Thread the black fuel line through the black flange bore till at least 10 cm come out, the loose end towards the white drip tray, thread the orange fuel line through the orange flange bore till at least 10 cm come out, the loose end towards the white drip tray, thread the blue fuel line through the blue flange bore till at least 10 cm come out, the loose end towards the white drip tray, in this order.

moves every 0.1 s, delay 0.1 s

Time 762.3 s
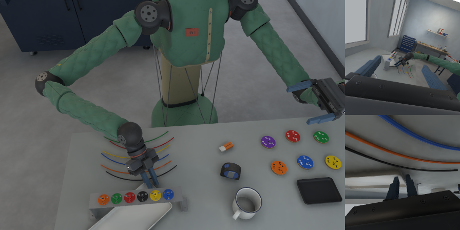C552 R478731350536574444572516567018e360703461 L587646375403507477477492597110e659732473

hold
hold
R500486505
R499475508500498500500
R496475508501493499500
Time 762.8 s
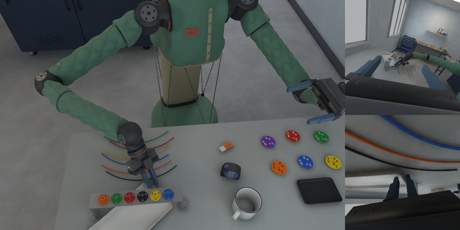C552 R478731350536575444572516567018e360703461 L587646375403507477477492597110e659732473

R493483506502489498500
R491488505502486498500
R491490505503483498503
R490491504503483498500
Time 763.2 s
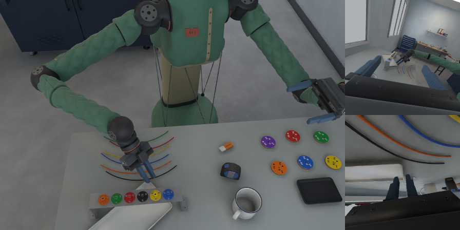C552 R475722353545575451562513577018e357698464 L587646375403507477477492597110e659732473

R490491505503482497500
R489492506503482497500
R489493506502483497500
R489497506502483498500
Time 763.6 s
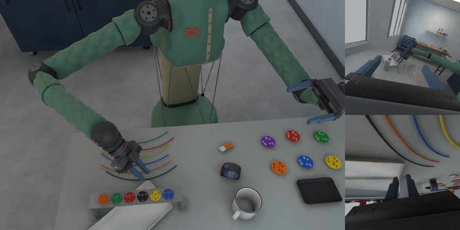C552 R470719355559575468540507591021e355696466 L587646375403507477477492597110e659732473

R489501506503483498500
R489503505503484498500
R491503504502486498500
R493503504502489498500
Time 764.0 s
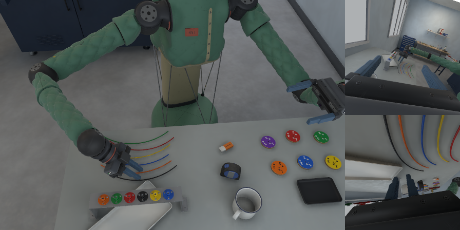C552 R465719357567573486517502598021e355697466 L587646375403507477477492597110e659732473

R495502504501492499500
R496501503501494499500
R498500503
R500500502500499500500
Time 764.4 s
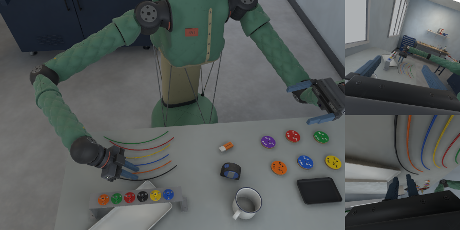C552 R463721358570572497504500600021e356699465 L587646375403507477477492597110e659732473

R500499501
hold
hold
R500513501500499501500
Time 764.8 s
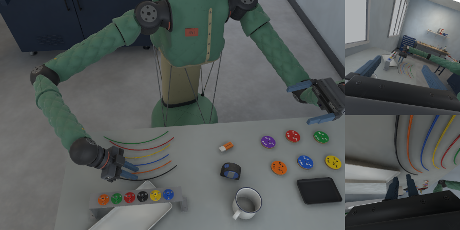C552 R462722358570572498503500600021e356699465 L587646375403507477477492597110e660732473

R500527501e506510495
R501526501501499500500e506509495
R500516501
R501511501
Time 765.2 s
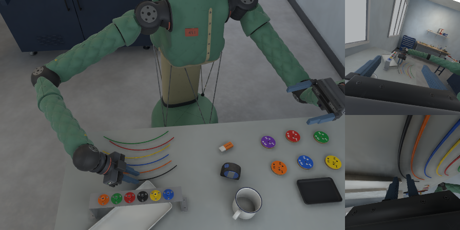C552 R462731358569572500501499600021e357700465 L587646375403507477477492597110e659732473

R501509501
R501507502
hold
R501507501500500501500
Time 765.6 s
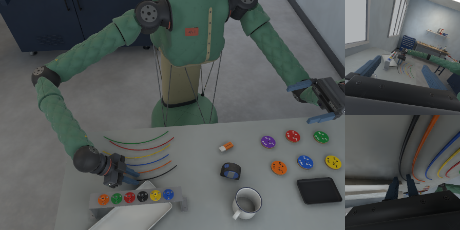C552 R462733358570571499501500600021e357701466 L587646376403507477477492597110e659732473

hold
hold
R501504501
R501501501500500501485
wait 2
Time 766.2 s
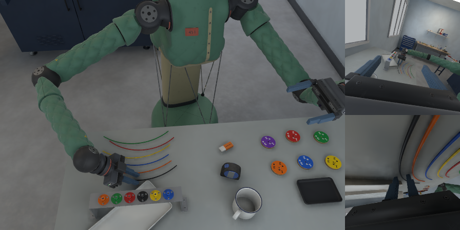C552 R462733358570571499501500600021e357701466 L587646375403507477477492597110e659732473

hold
R502501502500500501500
hold
R501501502500500501497
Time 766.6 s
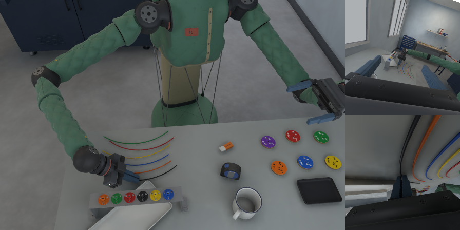C552 R462733358570572499501500600004e357701466 L587646375403507477477492597110e659732473

hold
R501501502500500500504
R501498502
R502488502500498500500
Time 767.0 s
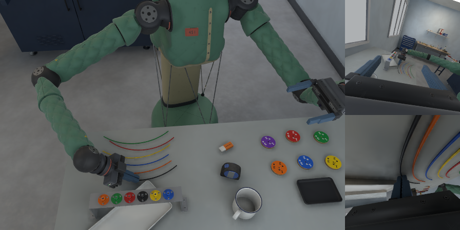C552 R462733358570572499501500600002e357701466 L587646375403507477477492597110e659732473

R502475503500497501500
R501467503500494501500
R501468504500490500500
R502475504500487500500
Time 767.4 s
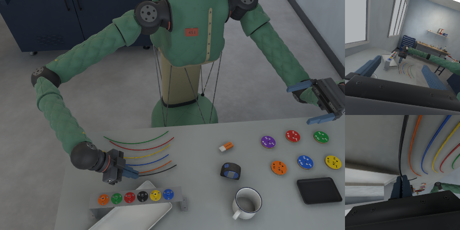C552 R462723358569572504495500600003e357700464 L587646375403507477477492597110e659732473

R503481505500486500500
R505487505500486500500
R505491505500487500500
R504495504500490500500
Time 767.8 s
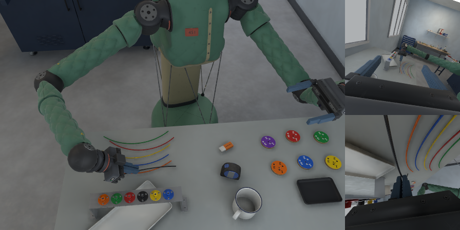C552 R464717360567572518475500597003e362701458 L587646375403507477477492597110e659732473

R503496503500494500500
R502497502500497501500
R501494501
R501488499498499502500
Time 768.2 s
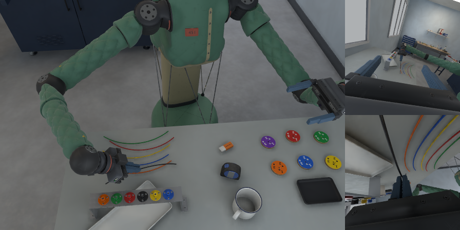C552 R465715360565572523467500594003e365702454 L587646375403507477477492597110e660732473

R502480497497498504500
R503470495496496506500
R505461493495495508500
R506452491493494510500
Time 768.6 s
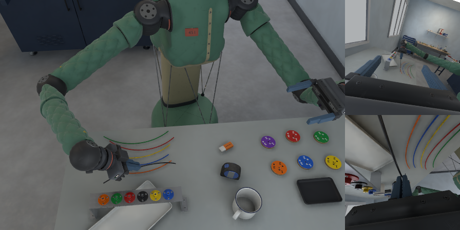C552 R465706358559578522463501593003e368699450 L587646375403507477477492597110e660732473

R506448489493493512500
R506446488492493513500
R506449487492493513500
R505452485491492513500e533471469
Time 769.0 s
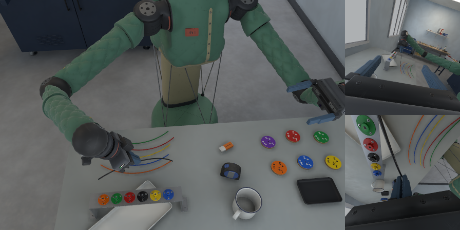C552 R467685353543589519454504588003e377691438 L587646375403507477477492597110e659732473

R504459483491492513500e529466474
R502466481492492513500e523459480 Le498500498
R500471479492492513500e521455484 Le498500498
R498478478491493513500e519462488
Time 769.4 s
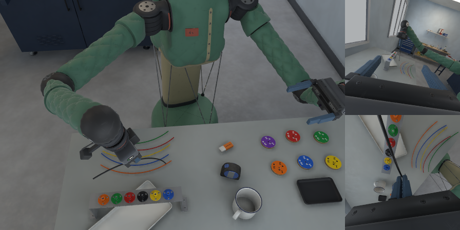C552 R468669344523597512442503582003e387676429 L587646375403507477477492597110e660732473

R498483478491493512500e519467489
R497488479493494511500e518470491
R497490482494494509500e515473493
R498494487495496507500e513482494
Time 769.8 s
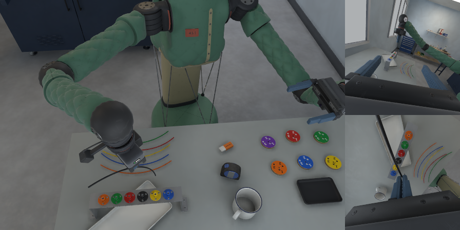C552 R467663336507600504435501576003e393660425 L587645375403507477477492597110e660732473

R499495491496497505500e511487495
R499497496497498503500e508491496
R500498499e507495496
Re507497496
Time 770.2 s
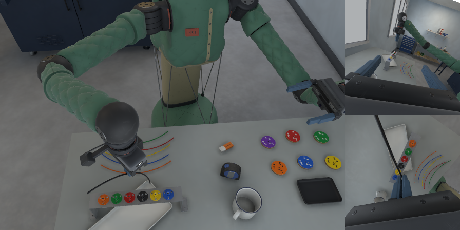C552 R466662331499600499431500573003e394653425 L587646375403507477477492597110e660732473

hold
hold
hold
hold
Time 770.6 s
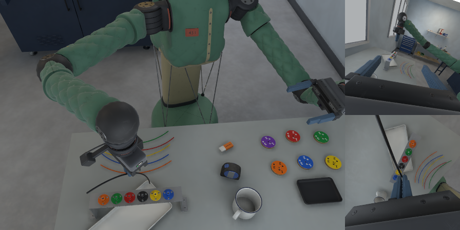C552 R466662331499600499431500573003e394652426 L587646375403507477477492597110e660732473

hold
hold
hold
hold
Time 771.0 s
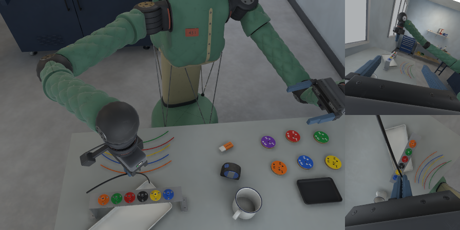C552 R466662331499600499431500573003e394652426 L587646375403507477477492597110e660732473

hold
hold
hold
hold
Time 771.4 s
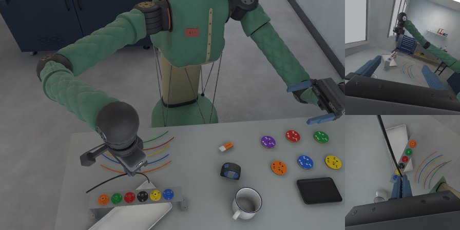C552 R466662331499600499431500573003e394652426 L587646375403507477477492597110e660732473

hold
hold
hold
hold
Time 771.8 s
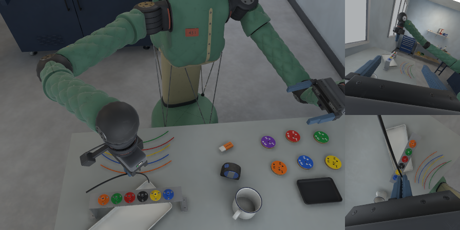C552 R466662331499600499431500573003e394652426 L587646375403507477477492597110e660732473

hold
hold
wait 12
R500499501e507498496
R498499499e507496496
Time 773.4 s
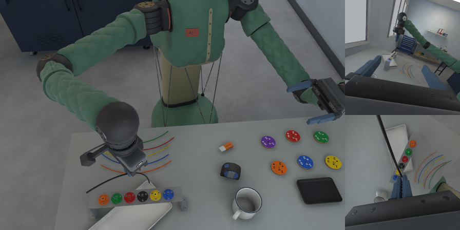C552 R466662331499600499431500573003e394652426 L587646375403507477477492597110e660732473

R496500496e508495495
R496500493e509492496
R495502490e510490496
R493501489e510490496
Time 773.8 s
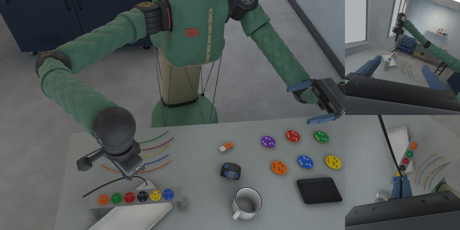C552 R464663328499600499431500573003e394649426 L587646375403507477477492597110e660732473

R494501490e511494494
R494501492
R496501494
R498500497
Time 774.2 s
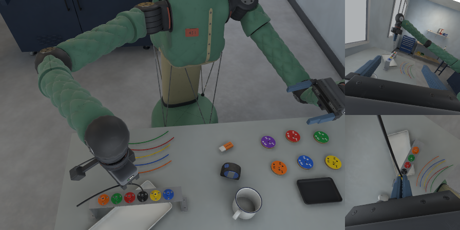C552 R461665323499600499431500573003e395646426 L587646375403507477477492597110e660732473

R500498499
R501498501
hold
hold
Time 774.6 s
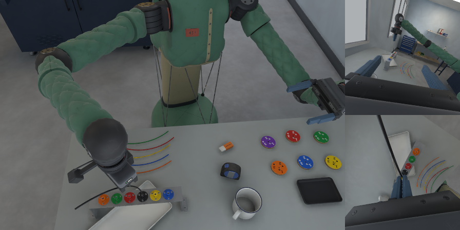C552 R460665322499600499431500573003e395646426 L587646375403507477477492597110e660732473

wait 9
R501499502
R501501501
R501502501
R501503501
R501502502
